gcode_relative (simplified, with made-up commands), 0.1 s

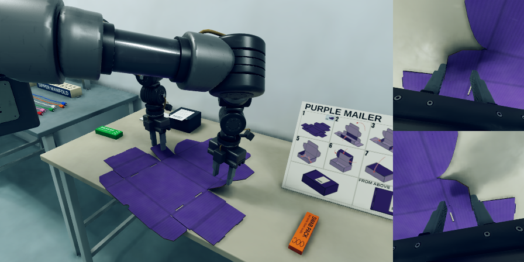R 574 -267 61, 0 8 -100, 6 -100 -8, 46. L 553 55 44, 1 -8 -100, 6 -100 8, 47. Base. Camera 39 -705 567, 61 65 -45, 73 -68 2

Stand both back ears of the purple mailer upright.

T1 G91 G1 X-0.6 Y8.6 Z4.8 A2.8 B0.1 C-0.4 S43.8
T2 G91 G1 X0.8 Y-4.9 Z6.9 A-0.4 B-0.1 C0.3 S44.0
